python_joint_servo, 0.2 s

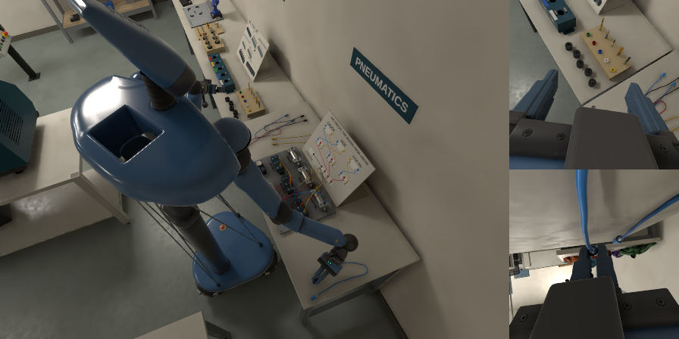R joints 70 19 59 -47 -106 -61, 55 -610 834, -80 15 -58, -18 -98 0, 12. L joints 20 5 140 0 -95 0, 504 370 1138, 72 26 -64, 34 -94 0, 94. Torso joints 735. Base. Camera -264 -687 2134, 39 43 -82, 63 -77 -10
right.servo_j([1.226, 0.328, 1.024, -0.825, -1.852, -1.070])
right.gripper.move(0.012)
left.servo_j([0.351, 0.086, 2.447, 0.000, -1.658, 0.000])
left.gripper.move(0.094)
torso.move(0.735)
base.move(0.000, 0.000, 0.000)

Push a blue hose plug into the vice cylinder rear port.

right.servo_j([1.223, 0.276, 1.226, -0.895, -1.919, -1.213])
right.gripper.move(0.000)
left.servo_j([0.353, 0.086, 2.445, 0.001, -1.656, -0.001])
base.move(0.000, 0.000, 0.001)
